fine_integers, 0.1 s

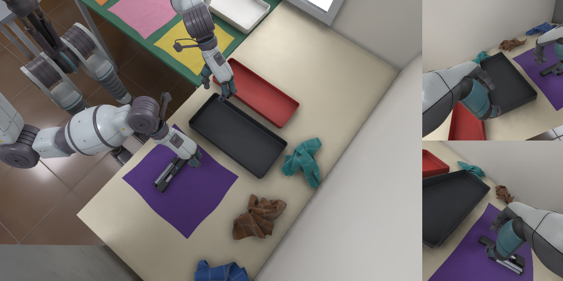R 520 19 56, -1 0 -100, 100 6 -1, 43, tips 21 26 153, 30 90 155, 6 90 154. L 459 258 114, 0 -18 -98, -100 -1 1, 50, tips 21 -23 153, 30 -93 155, 6 -93 155. Base. Camera 784 -166 1047, -21 27 -94, 78 63 0
51983,1921,5593,-21534,-22801,129,4311,2106,2646,15270,2953,8996,15453,612,8997,15416,45920,25753,11443,21323,-21164,1886,4952,2142,-2318,15336,2985,-9292,15473,577,-9328,15480,0,0,0

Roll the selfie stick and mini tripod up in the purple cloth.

51264,399,6893,-21477,-22746,48,4550,2113,2524,15272,2952,9118,15451,614,9120,15415,45910,25742,11465,21325,-21165,1886,4947,2174,-2351,15335,2981,-9257,15470,580,-9291,15474,2,7,0
